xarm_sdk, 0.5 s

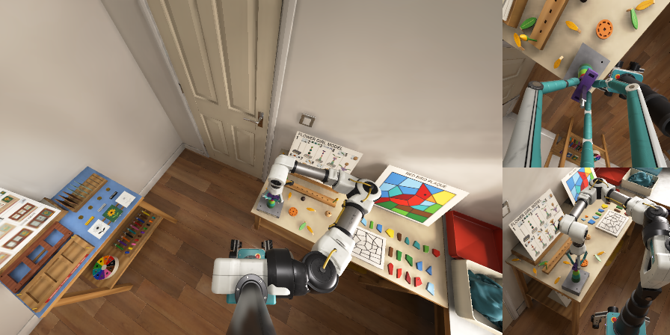R 390 -127 208, 2 -4 -100, -95 31 -3, 26, tips 0 -22 199, 14 12 198, -12 12 198. Base. Camera 51 -7 1156, 49 1 -87, 2 -100 0
arm.set_servo_cartesian([389.6, -126.6, 208.3, -178.3, -1.6, -108.4])
arm.set_gripper_position(125)
arm.move_thumb(0.0, -22.5, 199.3)
arm.move_index(13.5, 12.1, 197.7)
arm.move_middle(-12.4, 11.8, 197.8)
base.move(0.0, 0.0, 0.0)

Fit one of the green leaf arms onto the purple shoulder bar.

arm.set_servo_cartesian([389.7, -126.6, 208.3, -178.3, -1.6, -108.3])
arm.set_gripper_position(262)
arm.move_thumb(0.0, -33.4, 199.1)
arm.move_index(29.1, 16.6, 199.5)
arm.move_middle(-28.2, 17.2, 199.0)
base.move(-0.1, 0.1, 0.0)
